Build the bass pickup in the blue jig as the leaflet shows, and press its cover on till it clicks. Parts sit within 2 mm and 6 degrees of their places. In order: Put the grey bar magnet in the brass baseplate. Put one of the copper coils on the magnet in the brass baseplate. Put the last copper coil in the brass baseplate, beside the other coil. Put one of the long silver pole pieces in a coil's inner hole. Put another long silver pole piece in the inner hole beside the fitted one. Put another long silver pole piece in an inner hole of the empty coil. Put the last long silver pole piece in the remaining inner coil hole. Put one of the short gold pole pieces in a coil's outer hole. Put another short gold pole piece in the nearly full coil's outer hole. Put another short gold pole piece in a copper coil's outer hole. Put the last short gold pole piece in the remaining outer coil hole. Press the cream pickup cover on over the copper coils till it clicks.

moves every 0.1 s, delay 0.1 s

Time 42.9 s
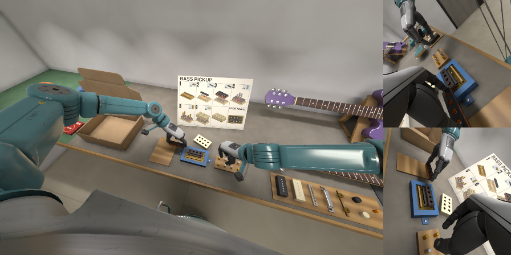C550 R536631314500600500451500587012t515528624i516565625m506544574e610551269 L486643339500600500404500527058t515505625i516409626m506455563e415555317 E516550

L540500474
L534501478e527494510
L523505485e522498507
L513508493e512504502
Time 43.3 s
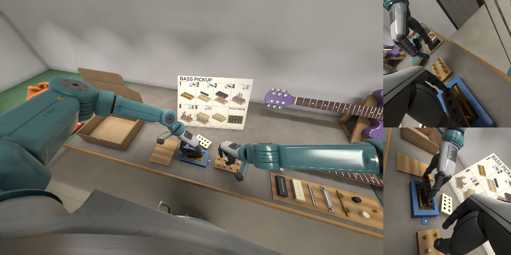C550 R536631314500600500451500587012t515528624i516565625m506544574e610551269 L502643329500600500404500527058t515505625i516408626m506455563e425554321 E516550

L504506497
hold
L500500500
hold
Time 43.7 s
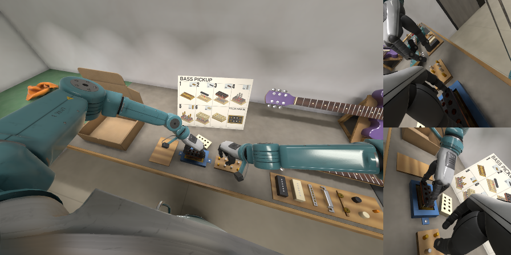C550 R536631314500600500451500587012t515528624i516565625m506544574e610551269 L504645327500600500404500527058t515505625i516409626m506455563e426555321 E516550

hold
hold
L500501500501500499500
L501502500
L500504500
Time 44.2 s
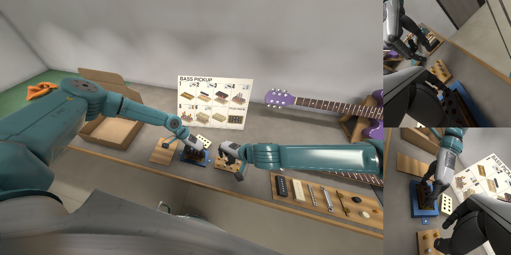C550 R536631314500600500451500587012t515528624i516565625m506544574e610551269 L504646327501600501404501527058t515505625i516409626m506455563e426556321 E516550

L500505500
L500506500
L500506500
L500505500
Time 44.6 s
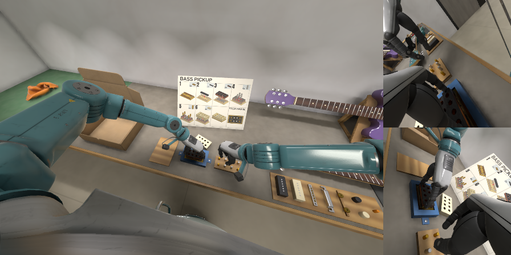C550 R536631314500600500451500587012t515528624i516565625m506544574e610551269 L504648327501600501404501527058t515505625i516409626m506455563e426557320 E516550

L500503500
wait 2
L500501500t501492502i500509501
Lt500499500i500502500
Lt500501500i500499500
Lt500501500i500498500
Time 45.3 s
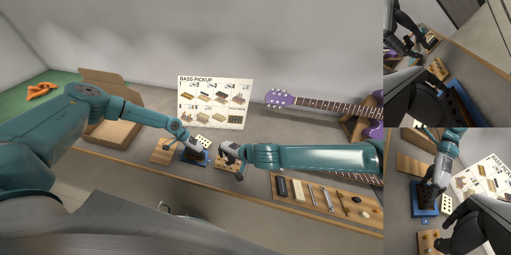C550 R536631314500600500451500587012t515528624i516565625m506544574e610551269 L504649327501600501404501527061t515507625i515407626m506455563e427558320 E516550

Lt500501500i500498500
Lt500501499i500498500
Lt500502499i500497500
hold
Li500495499m500501504
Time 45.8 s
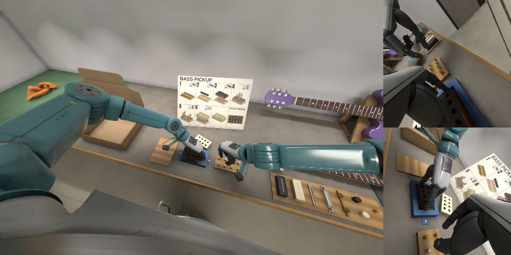C550 R536631314500600500451500587012t515528624i516565625m506544574e610551269 L504649327501600501404501527065t515509624i515403626m506455563e427559320 E516550

Lt500501500i500495499m500501506
Li500495499m500500506
Lm500500506
Lm500500505
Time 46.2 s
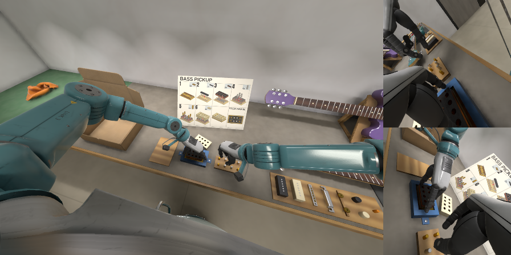C550 R536631314500600500451500587012t515528624i516565625m506544574e610551269 L504649327501600501404501527068t515510624i515397625m506456570e427559320 E516550

Lm500501504
R501503502 L500497500
R504509506 L500490500
R509518511 L498481500m500500501
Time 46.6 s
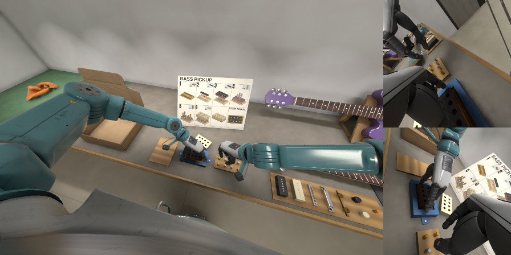C550 R537632314500600500451500587012t515528624i516565625m506544574e610551269 L504648327501600501404501527068t515510624i515397625m506457574e427558320 E516550

R515528519 L493468501
R517533522500500499500 L487463502500498500500e481471500
R513527518 L483471503500493500500e480471498
R508517511 L481482503499488500500
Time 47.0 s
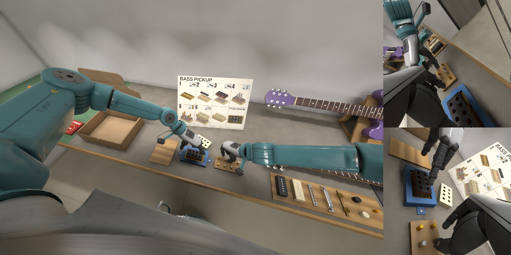C550 R543645323500600499451501587012t515528624i516565625m506544574e607557270 L500634328501600501403501522068t515510624i515397625m506457574e419546320 E516550

R504507505 L481490503499485500500e482482495
L480494503500483500500e482483494
L478497503500482501500e482487493
L475499502499482500500e476494489
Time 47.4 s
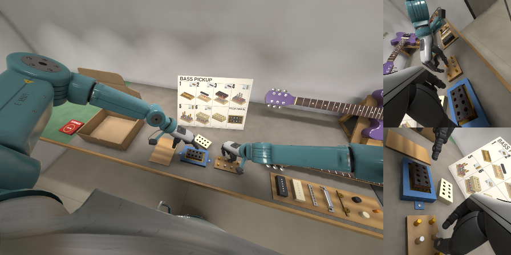C550 R544646324500600500451500587012t515528624i516565625m506544574e607557271 L491631330500600501400500499068t515510624i515397625m506457574e411539318 E516550

L474500502499482500500e470507484
L472500504499482500500e465514479
L471500505500482501500
L472500505500482501500
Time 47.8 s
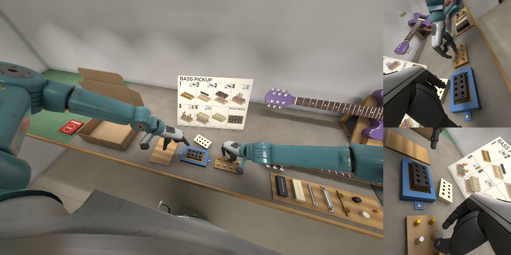C550 R544646324500600500451500587012t515528624i516565625m506544574e607557270 L479631331500600500404500473068t515510624i515397625m506457574e398543310 E516550

L474500504500483500500
L476500503500485500500
L482500503500489500500
L490500502500494500500
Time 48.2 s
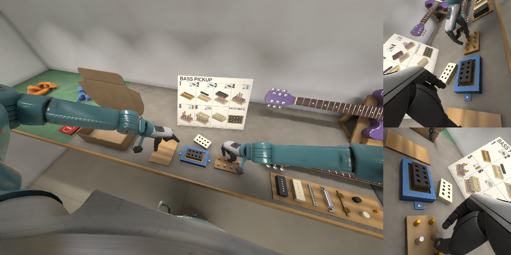C550 R544646324500600500451500587012t515528624i516565625m506544574e607557271 L470631332500600500411500454068t515510624i515397625m506457574e390546303 E516550

L496500501
hold
hold
R500505500
R500510500t501504500i500498500
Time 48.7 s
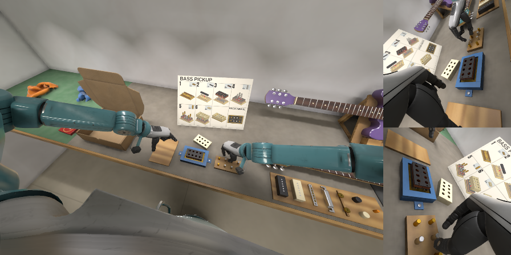C550 R544646324500600500451500587012t515528624i516565625m506544574e607558270 L468631333500600500413500451068t515510624i515397625m506457574e388546301 E516550

R500511499t500506500i500496500 L500500500500499500500
R500508500i500495500
R500505500t500505500i500495500
Rt500504500i500495500
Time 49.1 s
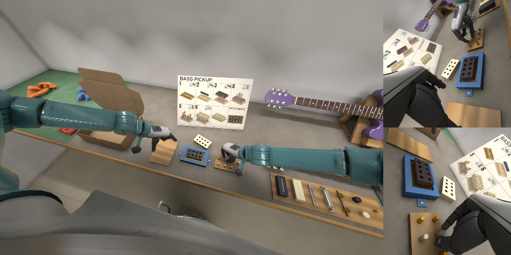C550 R544650324500600500451500587005t515533624i516561625m506544574e606561270 L468631333500600500413500450068t515510624i515397625m506457574e388547301 E516550

Rt500504500i500495500
Rt500504500i501495500
Rt500502499i500498499
Rt501506497i501493497m500500499
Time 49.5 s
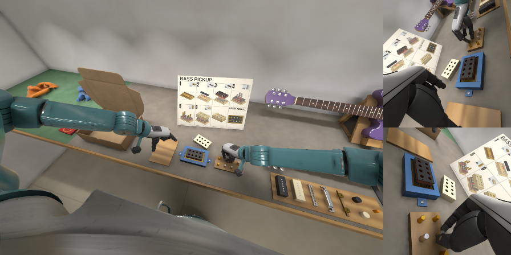C550 R544650324500600500451500587000t515536625i516557626m506544574e606561270 L468631333500600500413500451068t515510624i515397625m506457574e388547301 E516550

Rt501511496i502489496m500500497
R500498500t501513496i502488496
R500491500t501512496m500500497e501491502
R498483501i502488495m500500497e502485503
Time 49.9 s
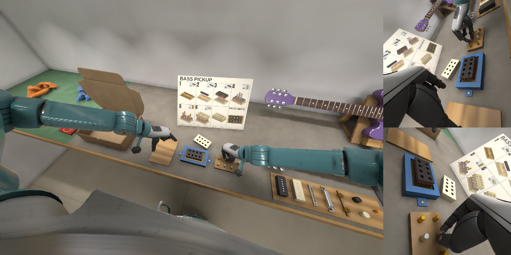C550 R544650324500600500451500587000t515537624i516556625m506544571e606559270 L468631333500600500413500451068t515510624i515397625m506457574e388547301 E516550

R488475503m500500497e498482507
R475472506m500500497e490484513
R460480510500499500500e477493520
R450493512m500500497e465503524
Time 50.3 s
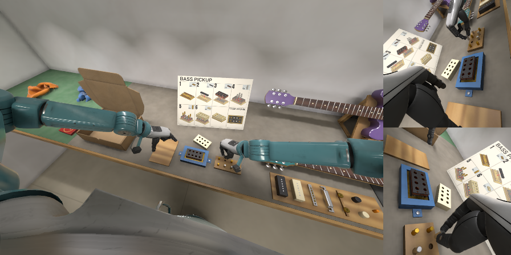C550 R537640326500600500451500587000t515537624i516556625m506544568e602554276 L468631333500600500413500451068t515510624i515397625m506457574e388547301 E516550

R446499513e458508524 L500500500
R446500513t502512496m500500497e456508521
R449500512e456508517
R455501510e460507512
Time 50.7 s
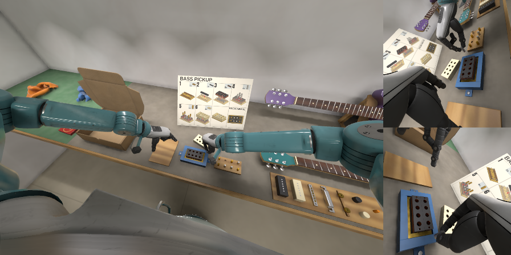C550 R514639331501600500450501587000t515537624i516556625m506544565e583557285 L468631332500600500413500451068t515510624i515397625m506457574e388547301 E516550

R468504508m500501498e470507507
R483508504
R494506502
R499502501
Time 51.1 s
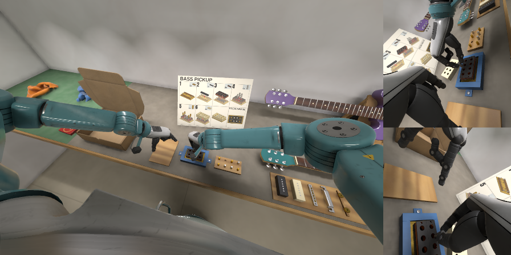C550 R503641333501600499450501587000t515537624i516556625m506545563e575559287 L469631332500600500413500451068t515510624i515397625m506457574e388547301 E516550

hold
hold
hold
R500501500
R500502500
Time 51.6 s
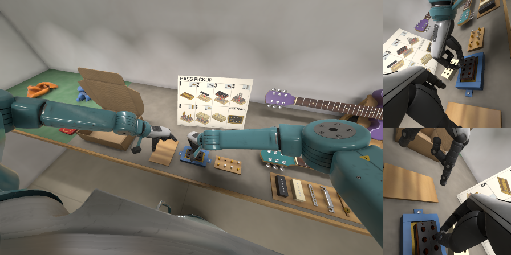C550 R503642334500600500450500587000t515537624i516556625m506545563e574560287 L468631333500600500413500451068t515510624i515397625m506457574e388547301 E516550

R500503500
R500503500
R500503500
R500503500
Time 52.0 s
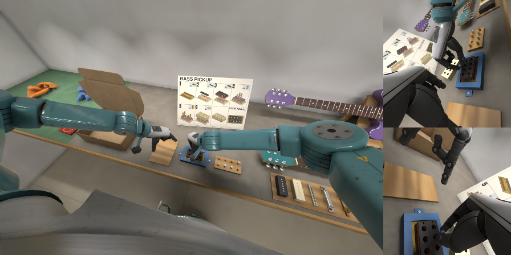C550 R503643334500600500450500587000t515537624i516556625m506545563e574561286 L468631333500600500413500451068t515510624i515397625m506457574e388547301 E516550

R500503500
R500502500
R500501500
hold
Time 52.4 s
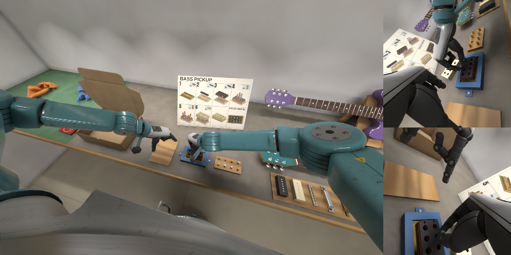C550 R503644334500600500450500587000t515537624i516556625m506545563e574561286 L468631333500600500413500451068t515510624i515397625m506457574e388547301 E516550

hold
R500502500
R500504500
R500505500
R500504500t501509497i501491497
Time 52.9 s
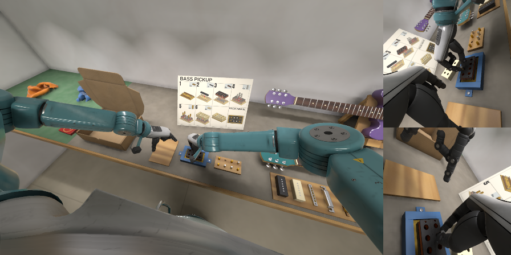C550 R503645334500600500450500587000t515537624i516556625m506545563e574562286 L468631333500600500413500451068t515510624i515397625m506457574e388547301 E516550

Rt500503499i500497499
R500501500t500499500i500501500
Rt500499500i500501500
Rt500498500i500502500
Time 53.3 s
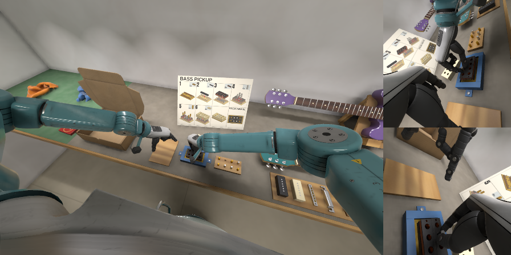C550 R503646334500600500450500587001t515535624i516558625m506545563e573563286 L468631333500600500413500451068t515510624i515397625m506457574e388547301 E516550

Rt500498500
Rt500498500i499502500
Ri499502500m500500502
Rt500499500i499502500m500497504
